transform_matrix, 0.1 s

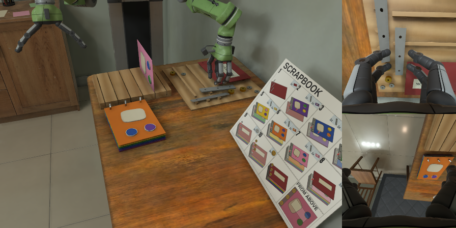R 497 -300 241, 34 0 -94, -23 97 -9, 126, tips 18 -101 127, 18 101 130, -18 102 128, -18 -103 128. L 456 298 69, 2 -8 -100, -98 -20 0, 37, tips 18 27 146, 18 -26 146, -18 -26 146, -18 26 146. Base. Camera 1462 -30 654, -80 11 -59, 14 99 0
right matrix: -0.911 -0.233 0.339 0.497 -0.249 0.969 -0.002 -0.300 -0.328 -0.087 -0.941 0.241; gripper: 0.126; thumb: 0.018 -0.101 0.127; index: 0.018 0.101 0.130; middle: -0.018 0.102 0.128; ring: -0.018 -0.103 0.128
left matrix: 0.204 -0.979 0.015 0.456 -0.976 -0.205 -0.078 0.298 0.079 0.001 -0.997 0.069; gripper: 0.037; thumb: 0.018 0.027 0.146; index: 0.018 -0.026 0.146; middle: -0.018 -0.026 0.146; ring: -0.018 0.026 0.146
base: 0.000 0.000 0.000

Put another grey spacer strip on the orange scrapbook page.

right index: 0.018 0.102 0.128; middle: -0.018 0.102 0.129; ring: -0.018 -0.102 0.128
left matrix: 0.204 -0.979 0.022 0.454 -0.975 -0.205 -0.088 0.297 0.090 -0.003 -0.996 0.054; gripper: 0.036; thumb: 0.018 0.026 0.146; ring: -0.018 0.025 0.146
